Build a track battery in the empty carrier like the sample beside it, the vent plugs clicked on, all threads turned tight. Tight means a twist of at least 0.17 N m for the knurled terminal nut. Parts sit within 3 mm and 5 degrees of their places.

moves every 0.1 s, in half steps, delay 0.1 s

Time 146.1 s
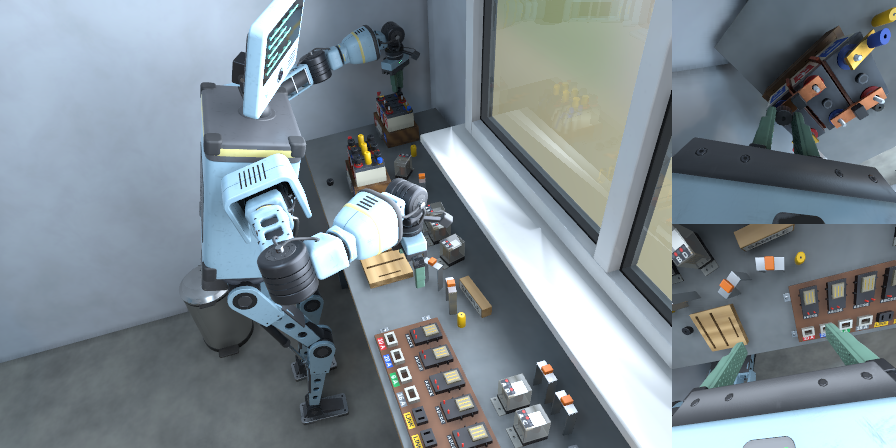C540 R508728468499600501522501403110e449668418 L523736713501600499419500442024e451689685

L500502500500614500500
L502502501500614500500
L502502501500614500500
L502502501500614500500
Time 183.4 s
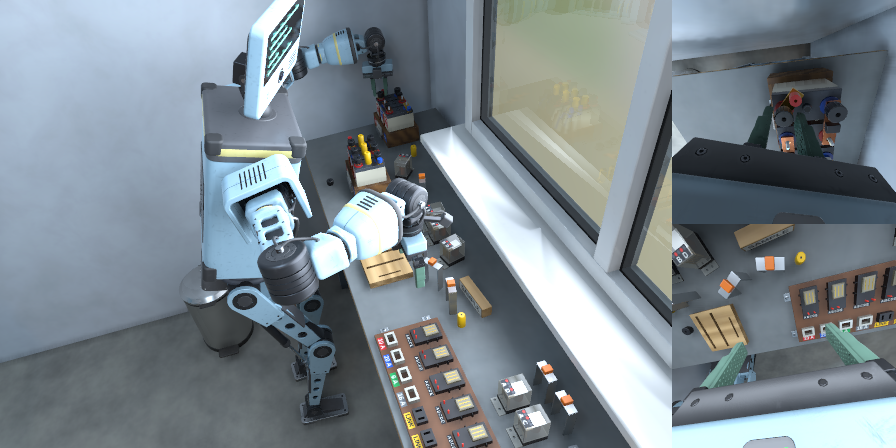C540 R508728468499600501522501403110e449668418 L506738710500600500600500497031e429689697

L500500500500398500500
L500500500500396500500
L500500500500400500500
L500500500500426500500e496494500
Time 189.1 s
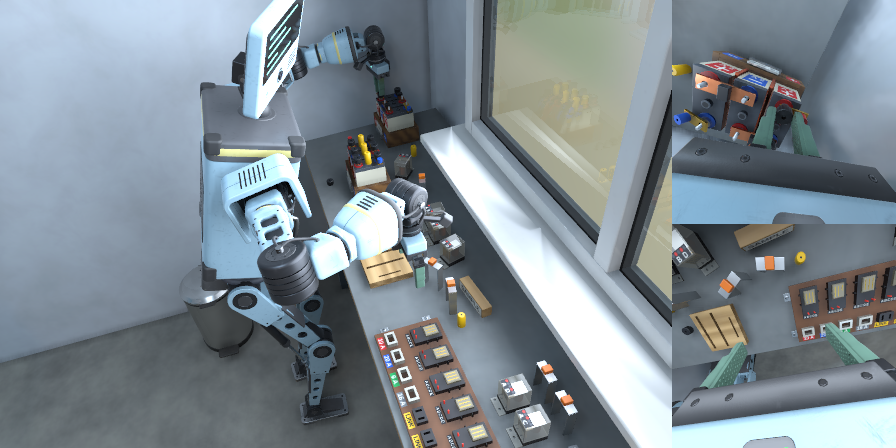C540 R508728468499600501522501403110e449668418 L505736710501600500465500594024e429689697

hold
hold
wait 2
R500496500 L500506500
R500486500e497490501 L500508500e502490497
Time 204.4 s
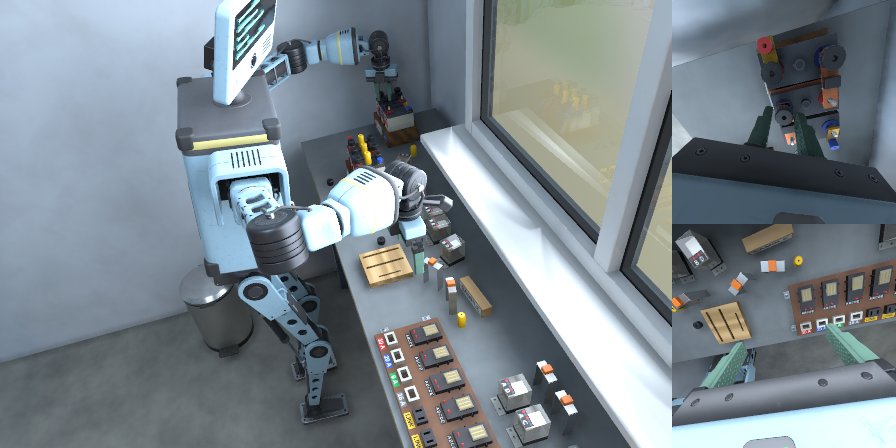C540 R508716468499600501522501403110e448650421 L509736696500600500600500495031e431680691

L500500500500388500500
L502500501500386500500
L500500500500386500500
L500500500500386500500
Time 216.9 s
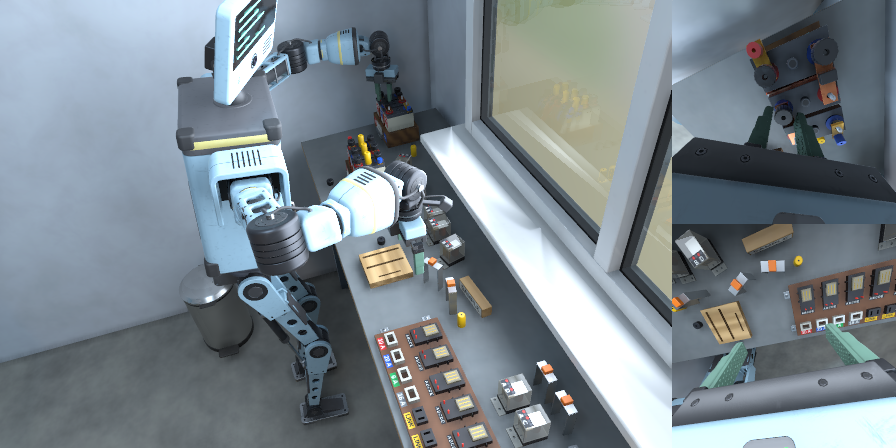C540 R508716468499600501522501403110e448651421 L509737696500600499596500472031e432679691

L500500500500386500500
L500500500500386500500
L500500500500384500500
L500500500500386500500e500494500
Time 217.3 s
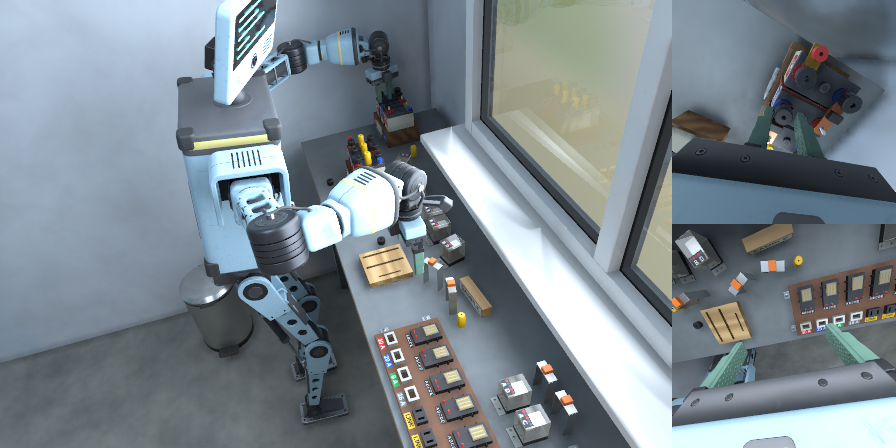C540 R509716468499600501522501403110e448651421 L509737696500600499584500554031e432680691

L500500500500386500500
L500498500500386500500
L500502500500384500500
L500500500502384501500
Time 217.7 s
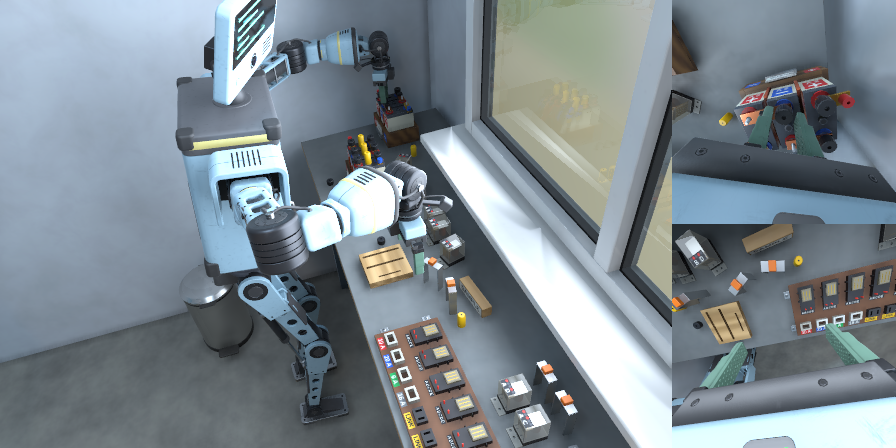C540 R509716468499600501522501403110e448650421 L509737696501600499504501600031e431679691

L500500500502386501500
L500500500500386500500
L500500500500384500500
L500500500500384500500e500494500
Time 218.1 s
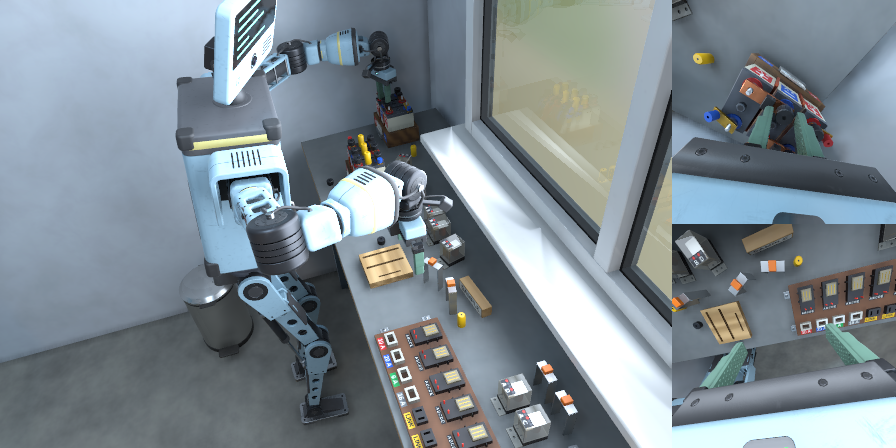C540 R508716468499600501522501403110e448650421 L509737696500600500427500568031e431680691

L500500500500386500500
L500498500500386500500
L500500500500394500469
L500500500500434500500
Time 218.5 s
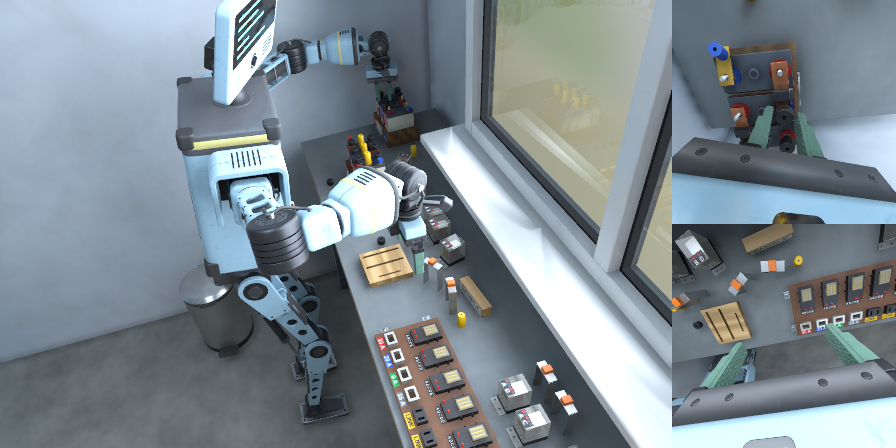C540 R508716468499600501522501403110e448650421 L509737696500600500400500492027e431679691

L500500500500474500500
hold
hold
hold
L500500500500546500500
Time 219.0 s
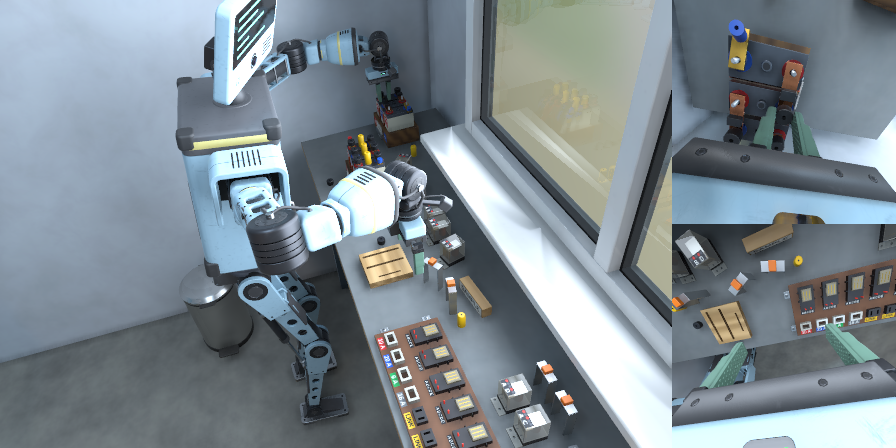C540 R508716468499600501522501403110e448650421 L509737696500600500402500481024e431680691

L500500500500590500500
L500500500500606500500
L500500500500608500500
L500500500500608500500
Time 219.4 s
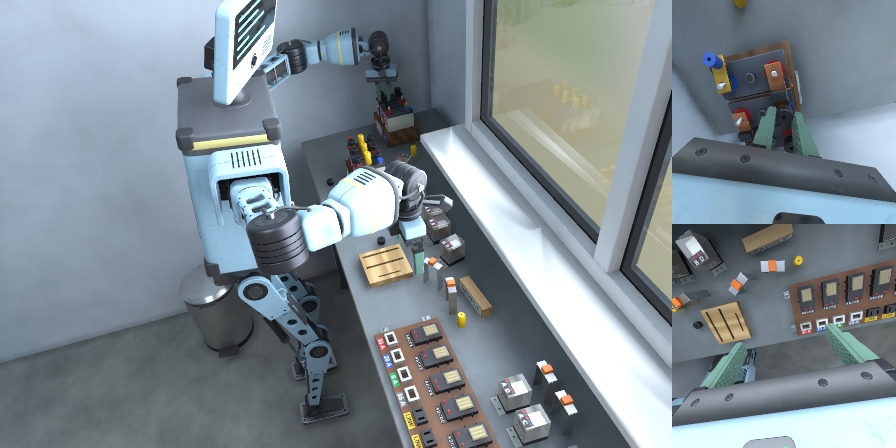C540 R508716468499600501522501403110e448650421 L509737696500600500409500542024e431680691

L500500500500608500500
L500500500500606500500e500494500
L500500500500606500500
L500500500500608500500
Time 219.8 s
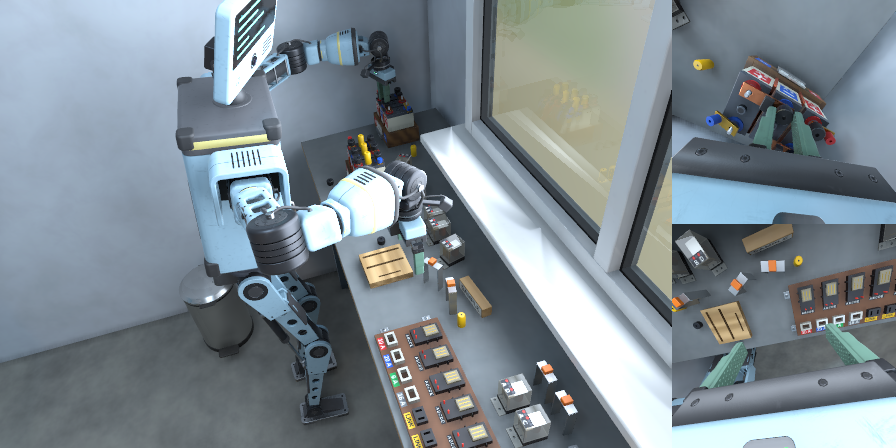C540 R508716468499600501522501403110e448650421 L509737696500600500467500594024e431679691

L500500500500608500500
L500500500500608500500
L500500500500606500500
L500500500500608500500
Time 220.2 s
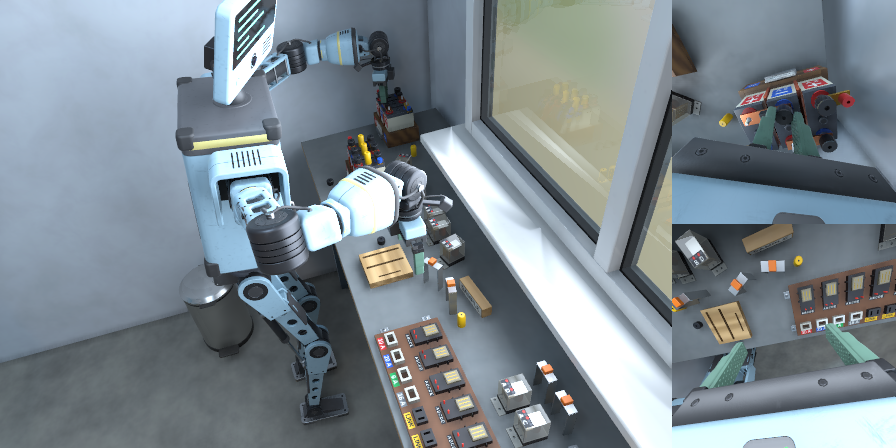C540 R508716468499600501522501403110e448650421 L509737696500600500545500589024e431680691

L500500500500608500500
L500500500500608500500
L500500500500608500500
L500500500500608500500e503492499
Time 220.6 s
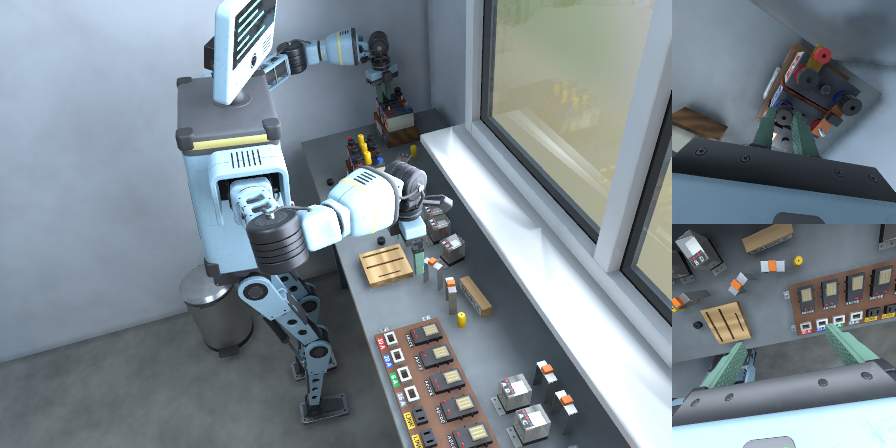C540 R509716468499600501522501403110e448650421 L509737696500600500596500529023e431680691

L500500500500600500500
L500500500500566500500
hold
hold
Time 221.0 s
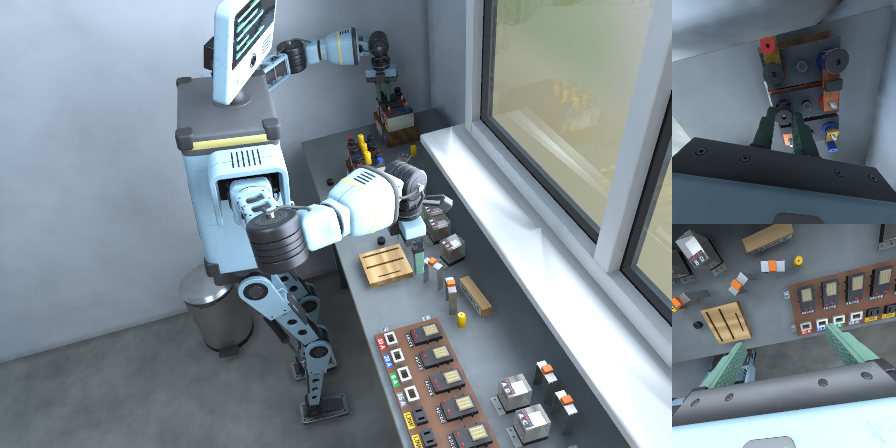C540 R508716468499600501522501403110e448650421 L509737696500600499596500474024e431679691

L501500498500504500500
hold
L501500498500508500500
L500500500500536500500
L500500500500560500500
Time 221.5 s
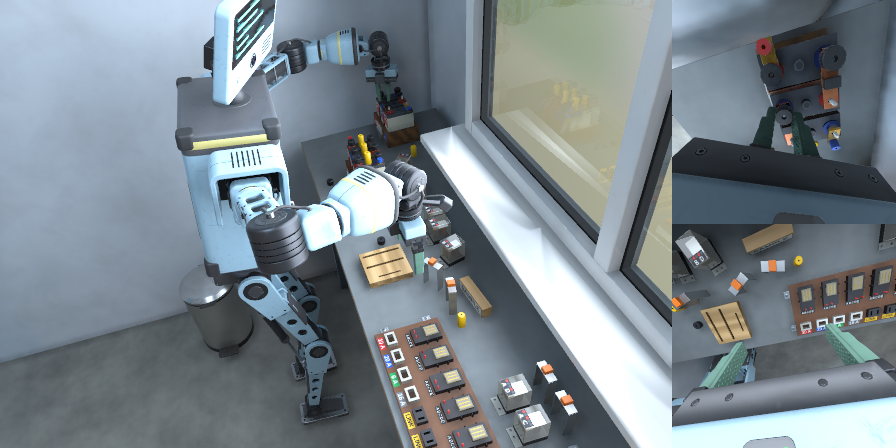C540 R508716468499600501522501403110e448650421 L509737696500600500596500472024e431679691

L502500501500548500500
hold
hold
hold
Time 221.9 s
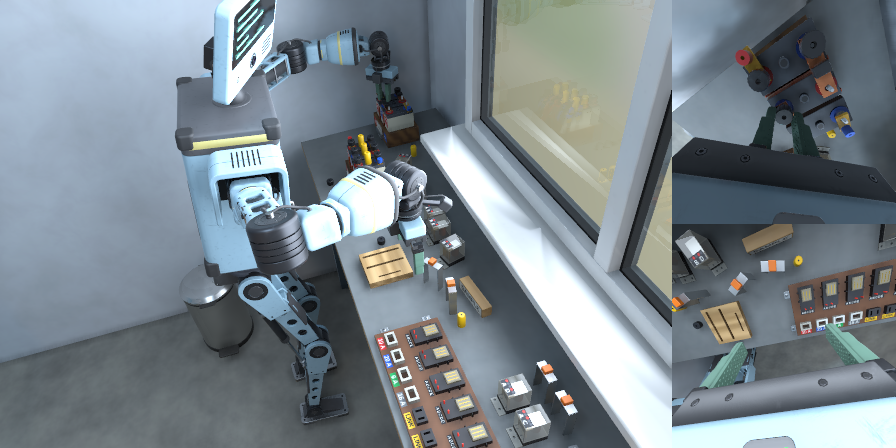C540 R508716468499600501522501403110e448650421 L509737696500600500583500445024e432679690

L501500498500534500500
L501500498500562500500
L501500498500546500500
hold
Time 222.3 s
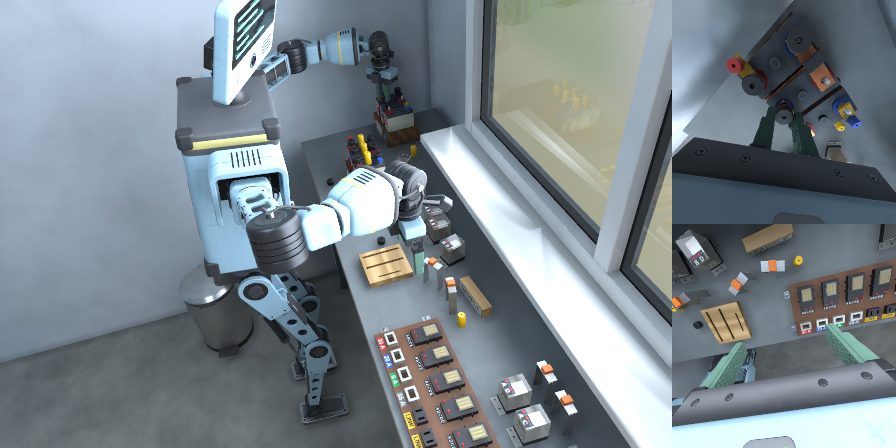C540 R508716468499600501522501403110e448650421 L508737696500600500566500425023e432679690

hold
L503500499500504500500
hold
hold
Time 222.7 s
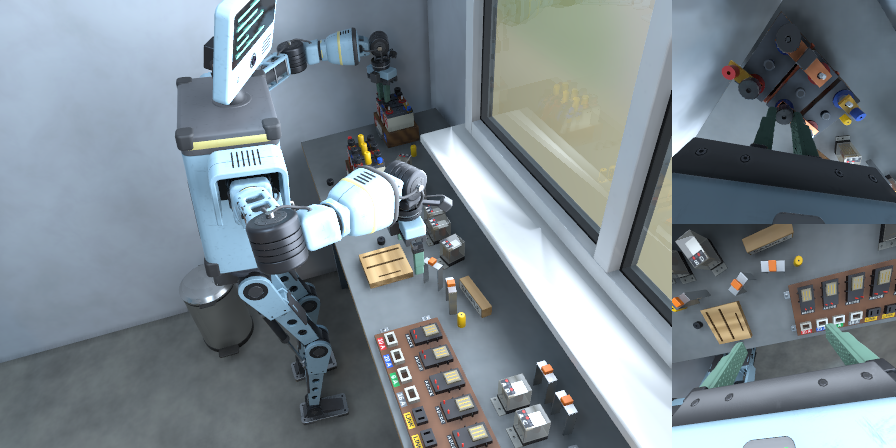C540 R508716468499600501522501403110e448650421 L508737696499600500564500423022e432679690

L503500499498502499510
L501500498498502499509
hold
hold
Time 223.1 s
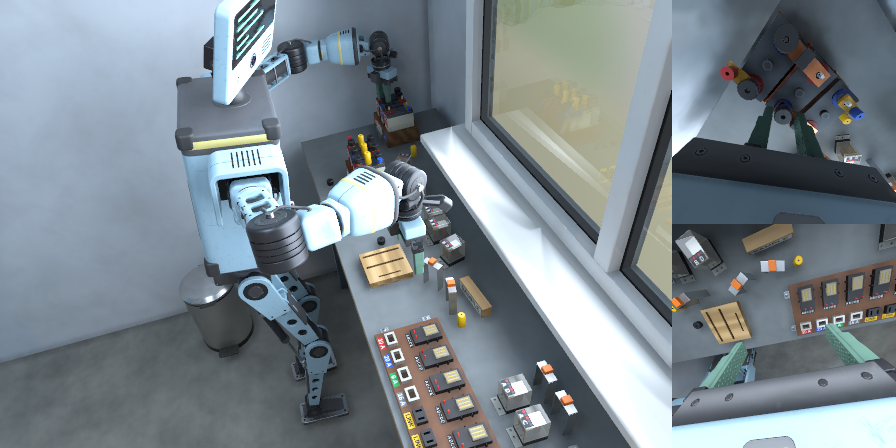C540 R508716468499600501522501403110e448650421 L509737696500600499563500423031e432679690

L499500502
hold
hold
hold
L497490498500494500500
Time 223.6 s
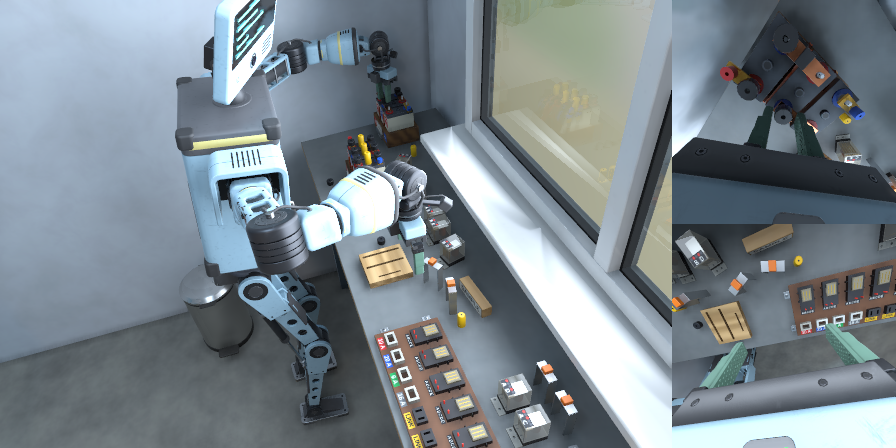C540 R509716468499600501522501403110e448650421 L509737696500600499563499423031e432679690

L492476491499486502503
L478460474499466502500
L464454454498444503500
L451460440498428503500
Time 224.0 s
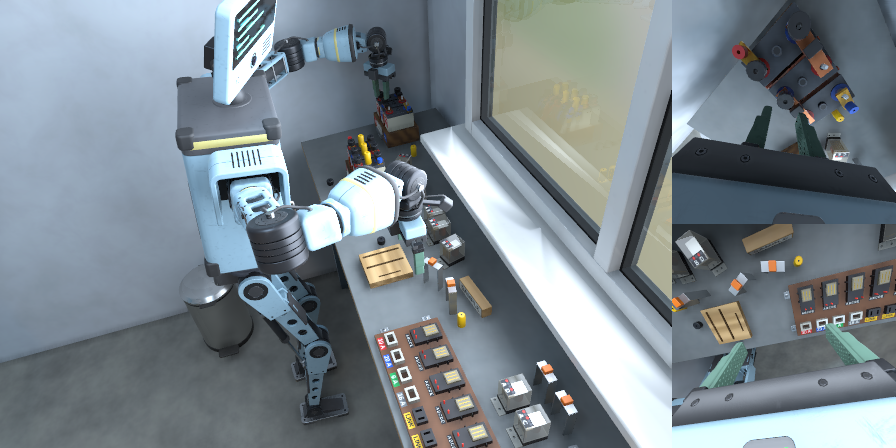C540 R509716468499600501522501403110e448650421 L505731692499600499576500436034e429678692

L443472431499420506500
L438482428498418508500e459490516
L439490426499418506500e462490515
L438496423499418506500
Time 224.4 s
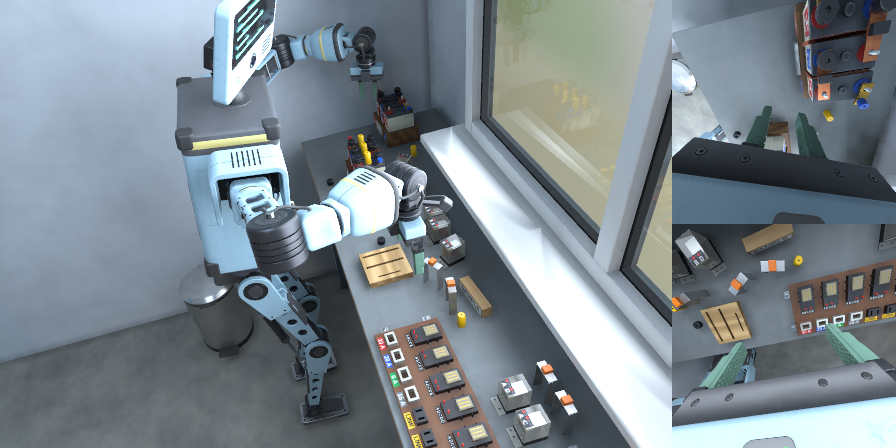C540 R509716468499600501522501403110e448650421 L491725676496600496600504496034e418675696

L435502420500416509500
L434502421500414509500
L434510421501414510500
L436516422501414510500
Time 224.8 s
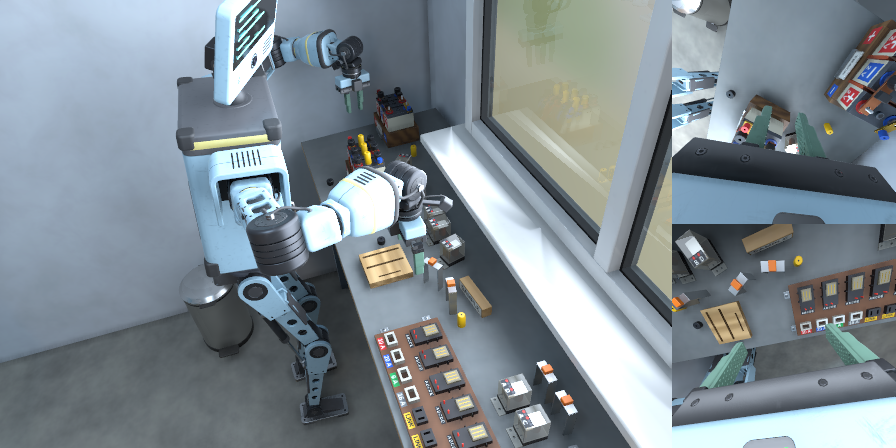C540 R508716468499600501522501403110e448651421 L477726659493600494582509556034e412675698

L438524423501414510500
L438530423502414513500e492502502
L440538427502414513500e501504498
L445546432505414512500e503510499
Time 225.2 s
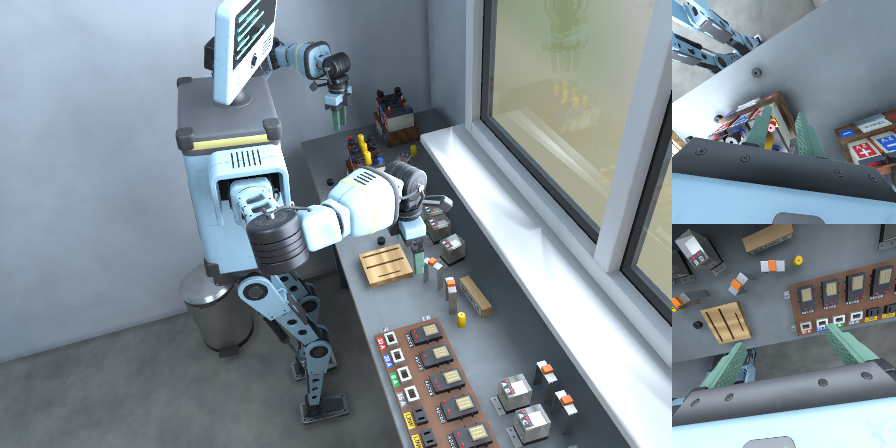C540 R508716468499600501522501403110e448651421 L465731644490599491539512591034e411676699

L448562438505414512500
L454572444506410513500
L462584453507408516500
L473588466507412516500
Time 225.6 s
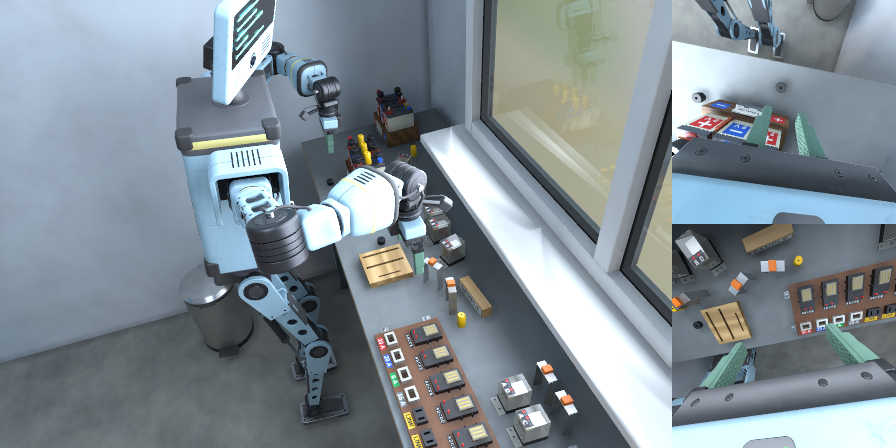C540 R508716468499600501522501403110e448650421 L453747630487598489466506594034e413683698

L482576478505430512500
L490552490505452507500e506518497
L496528495502474504500e505506499
hold
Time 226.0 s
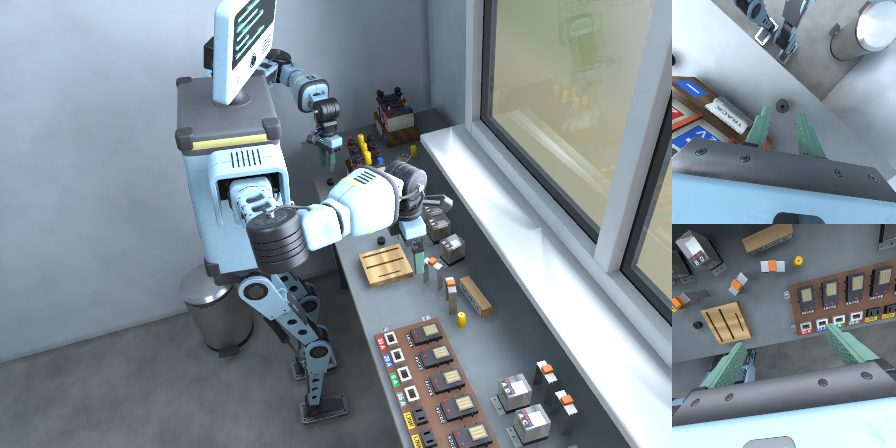C540 R508716468499600501522501403110e448650421 L450759627485598486433500574034e415688697

L500502500500498500500
hold
hold
L500512500
L500528500
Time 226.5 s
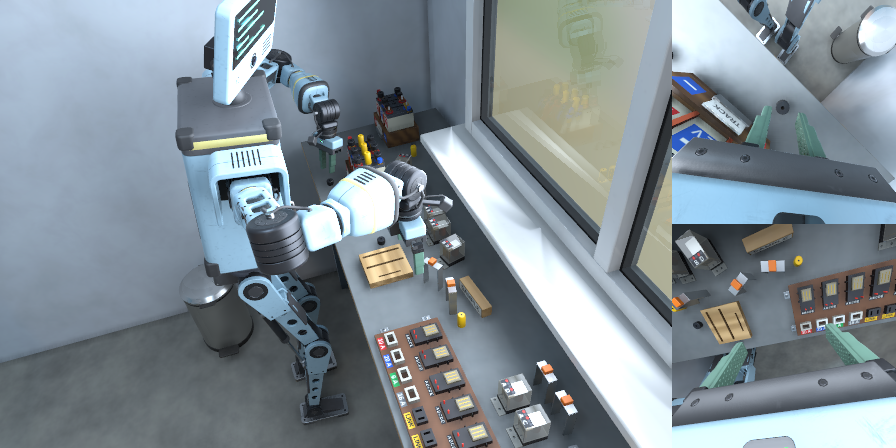C540 R508716468499600501522501403110e448650421 L450760627486598486432500574034e415688696

L500544500500502500500
L500552500
L501544498
L500526500
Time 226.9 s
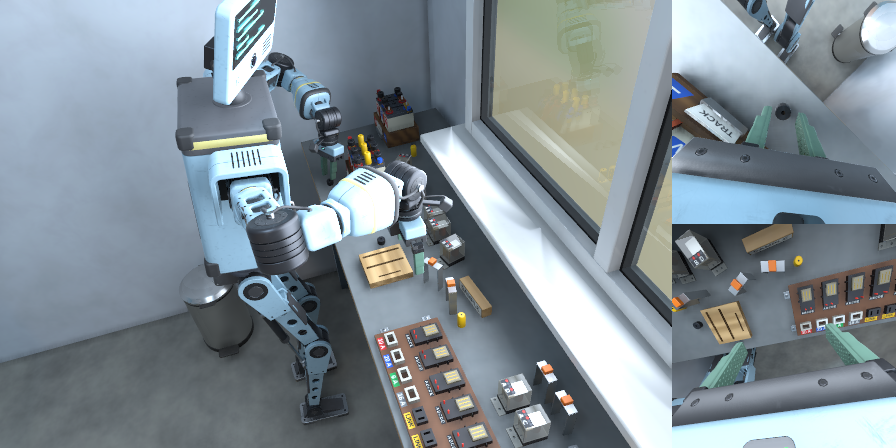C540 R509716468499600501522501403110e448650421 L450769627485598486433500574034e417693695

L502512501
hold
hold
L498500499500500500466
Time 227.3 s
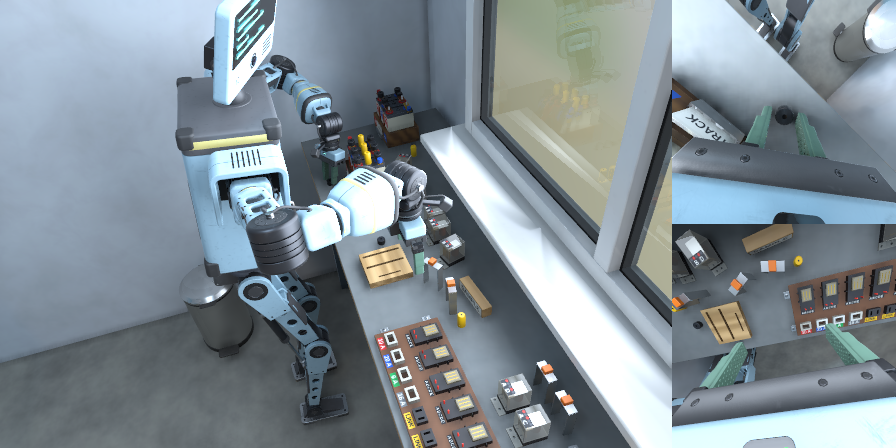C540 R508716468499600501522501403110e448650421 L451772627485598486433500574034e417693695

hold
hold
hold
hold
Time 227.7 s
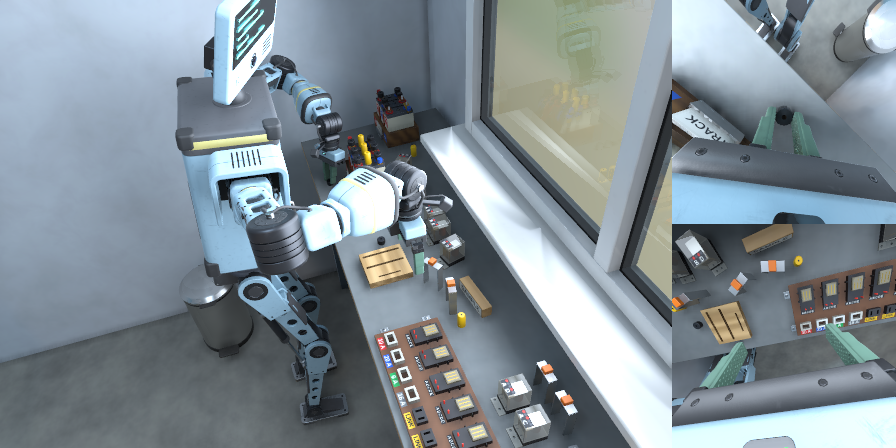C540 R508716468499600501522501403110e448650421 L450772627485598486433500574024e417693695

hold
Le507488499
Le516474500
Le522466498
Le524464498
Le525462496
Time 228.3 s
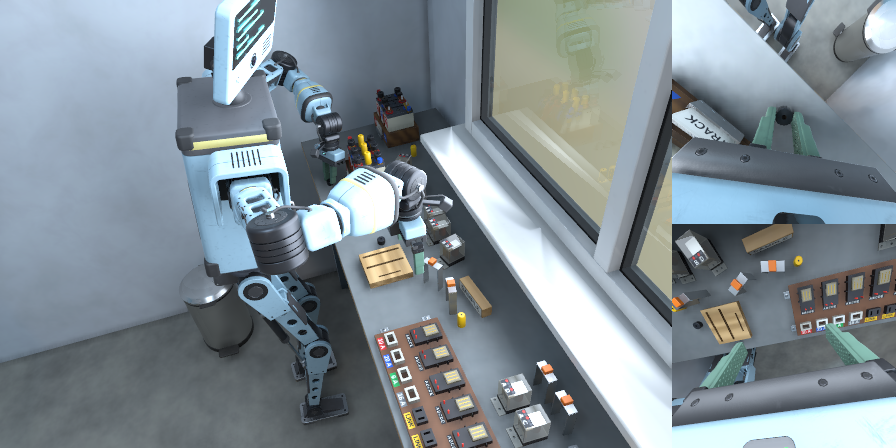C540 R508716468499600501522501403110e448650421 L450772627485598486433500574024e421687695

Le526462494
Le526460492
L503498499e528460488
Le531456486
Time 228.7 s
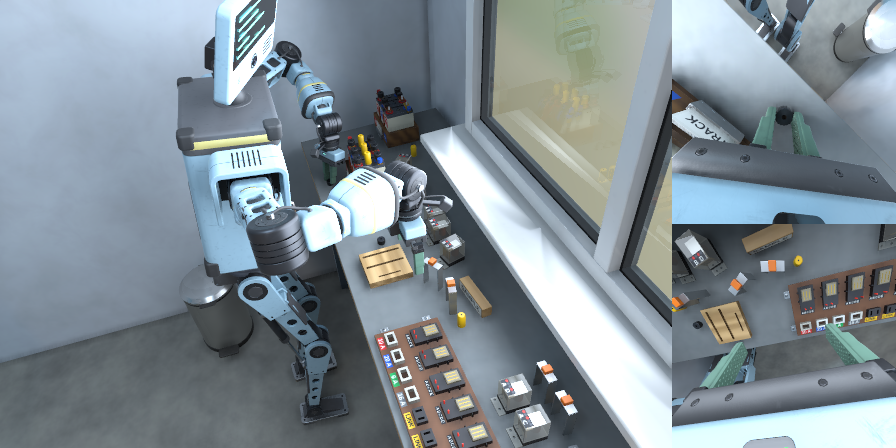C540 R508716468499600501522501403110e448651421 L450772627485598486433500574024e425681694

L500500500e532456484
L500500500e533454482
Le533454478
Le523468483
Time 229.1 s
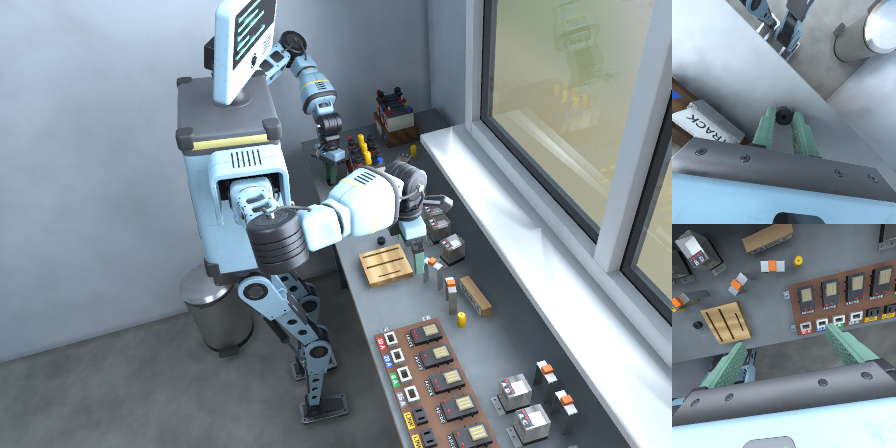C540 R509716468499600501522501403110e448650421 L451772627485598486433500574024e434669689

hold
hold
hold
L497488501e486502508
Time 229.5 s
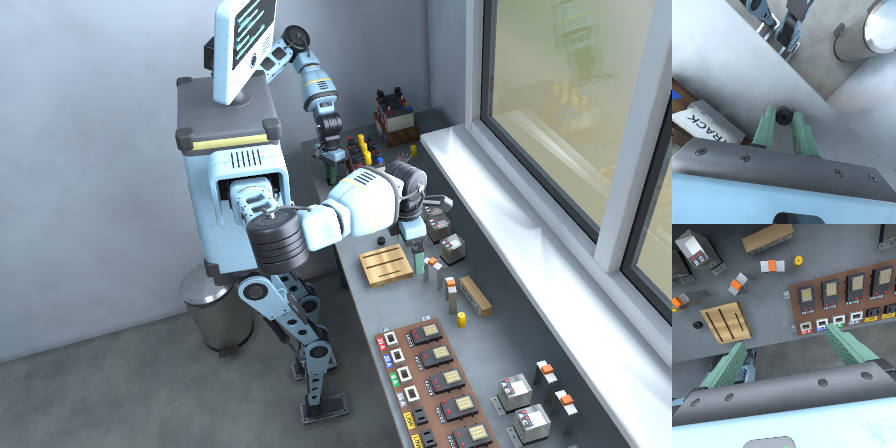C540 R509716468499600501522501403110e448650421 L451772627485598486433500574024e435667688

L497472501e471506518
L499448502e453504526
L499428502500498500500e445500528
L501408507503488499500e433500529
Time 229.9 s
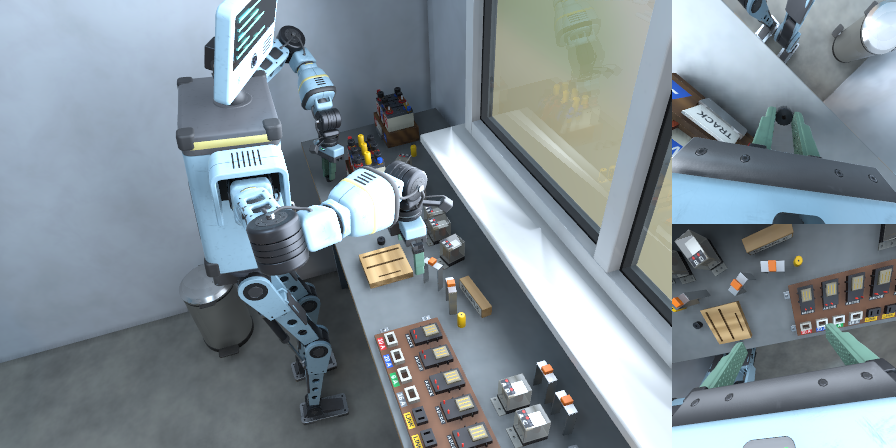C540 R509716468499600501522501403110e448651420 L450763627486598486433500574024e426667693

L501402514504474500500e427508527
L508398534507458499500e419502525
L517404556509444500500
L533416576507438499500
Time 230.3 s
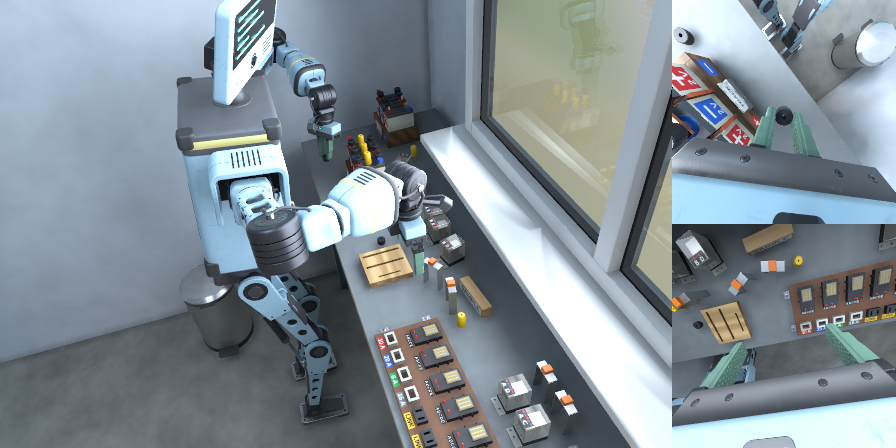C540 R509716468499600501522501403110e448650421 L451745631489599487420499561024e413668698

L551432589508436498500
L564452594506434497500
L576464596505434499500
L585474594504436498500
